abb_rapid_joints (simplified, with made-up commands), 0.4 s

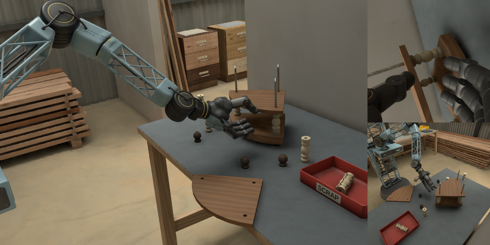R joints -33 66 -49 100 -2 -35 -116, 985 -70 136, 90 -20 -38, -30 34 -89, 42, tips 0 -34 176, 30 31 178, 0 32 178, -30 32 178. Torso joints 476. Base. Camera 111 -1014 684, 49 78 -39, 82 -57 -10
MoveAbsJ [-32.9,65.8,-48.5,99.7,-2.2,-35.3,-116.1], v10, fine, tool0;
g_MoveTo 42.0;
Set_thumb [0.0,-33.7,175.5];
Set_index [30.3,31.4,178.2];
Set_middle [0.0,31.6,178.0];
Set_ring [-30.3,31.6,178.1];
Set_torso [476.1];
Set_base [0.0,0.0,0.0];

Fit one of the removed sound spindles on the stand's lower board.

MoveAbsJ [-19.3,54.4,-33.2,96.9,-14.3,-20.4,-101.8], v200, fine, tool0;
Set_thumb [0.0,-33.6,175.5];
Set_index [30.3,31.9,178.1];
Set_middle [0.0,31.2,177.9];
Set_base [0.1,0.0,0.0];
